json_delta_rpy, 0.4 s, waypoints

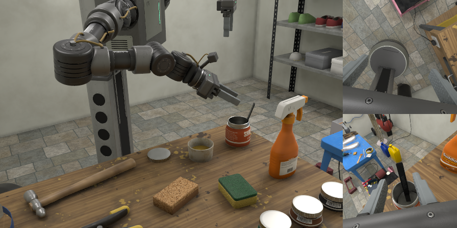R 519 -396 162, 83 19 -52, 23 -97 0, 46. L 455 -50 307, 0 0 -100, 0 -100 0, 110. Camera 604 -1391 555, -26 88 -41, 96 27 -4

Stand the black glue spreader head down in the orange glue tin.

{"right": {"position": {"x": -28.6, "y": -5.6, "z": 33.1}, "rotation": {"roll": 0.0, "pitch": 0.1, "yaw": 0.1}}, "left": {"position": {"x": -0.4, "y": 0.7, "z": 0.3}, "rotation": {"roll": 0.0, "pitch": -0.1, "yaw": 0.0}}}
